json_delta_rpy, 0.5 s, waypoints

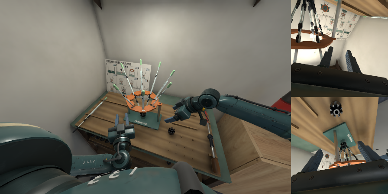R 479 7 934, 16 55 -82, -97 26 -1, 96. L 374 249 938, 87 50 -2, -50 87 0, 36. Base. Head 19 40. Camera 109 28 1342, 72 25 -64, 33 -95 0

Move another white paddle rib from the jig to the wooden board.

{"right": {"position": {"x": 0.1, "y": 0.0, "z": 0.0}}, "left": {"position": {"x": 3.5, "y": -102.1, "z": 49.0}, "rotation": {"roll": 20.4, "pitch": -29.6, "yaw": -11.7}}, "base": {"forward": -0.1, "left": 0.1, "turn_left": 0.0}, "head": {"pan": -0.1, "tilt": 0.0}}
